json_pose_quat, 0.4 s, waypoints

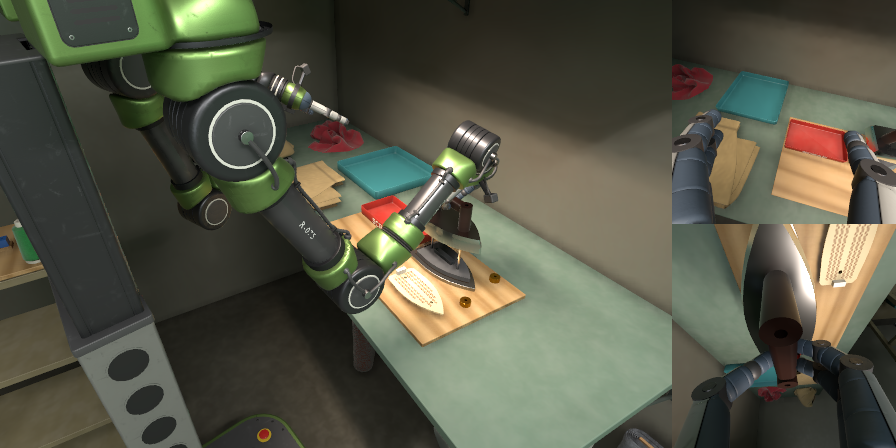R 639 -154 1120, 8 49 -87, -99 16 0, 20, tips 0 -18 144, 12 19 146, -12 19 146. L 549 222 1259, 82 0 -58, 0 -100 1, 126, tips 0 75 145, 12 -74 147, -12 -74 147. Base. Camera -109 -708 1646, 49 68 -55, 79 -61 -4
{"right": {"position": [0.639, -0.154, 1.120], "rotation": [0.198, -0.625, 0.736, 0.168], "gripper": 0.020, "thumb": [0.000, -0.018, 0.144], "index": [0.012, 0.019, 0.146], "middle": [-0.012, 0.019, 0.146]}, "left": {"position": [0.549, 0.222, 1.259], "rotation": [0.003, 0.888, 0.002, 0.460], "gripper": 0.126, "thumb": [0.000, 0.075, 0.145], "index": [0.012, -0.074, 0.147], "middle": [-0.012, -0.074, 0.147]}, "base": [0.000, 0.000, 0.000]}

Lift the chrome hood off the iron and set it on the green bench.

{"right": {"position": [0.715, -0.167, 1.142], "rotation": [0.198, -0.622, 0.740, 0.163], "gripper": 0.005, "thumb": [0.000, 0.008, 0.131], "index": [0.012, -0.005, 0.136], "middle": [-0.012, -0.003, 0.137]}, "left": {"rotation": [0.003, 0.887, 0.003, 0.461]}}
